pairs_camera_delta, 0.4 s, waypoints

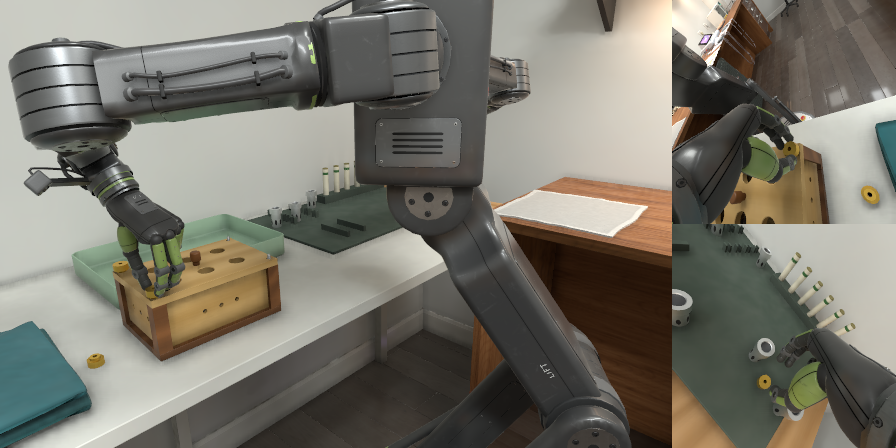R 271 -135 1515, 3 95 31, -91 -10 41, 35, tips 15 22 124, 24 72 125, 6 72 125, -10 40 66, -21 40 59. L -273 89 737, 4 95 31, -90 -10 41, 16, tips 16 -31 124, 24 -64 126, 6 -61 124, -10 -42 56, -22 -42 51. Base. Camera 1192, -3 -95 -31

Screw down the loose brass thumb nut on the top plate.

R: position x=+0 y=+0 z=+0 rotation rx=-0.1 ry=-0.3 rz=+0.0 thumb thumb_x=+0 thumb_y=+0 thumb_z=+0 index index_x=+0 index_y=+0 index_z=+0 ring ring_x=+0 ring_y=+0 ring_z=+0 little little_x=+0 little_y=+0 little_z=+0 | L: position x=-1 y=+1 z=+0 rotation rx=-0.1 ry=-0.1 rz=+0.0 grip=+10 thumb thumb_x=+0 thumb_y=+6 thumb_z=+0 index index_x=+0 index_y=-6 index_z=+0 middle middle_x=+0 middle_y=-6 middle_z=+0 ring ring_x=+1 ring_y=+1 ring_z=+1 little little_x=+1 little_y=+1 little_z=+1 | base forward=+0 left=+0 turn_left=+0.0
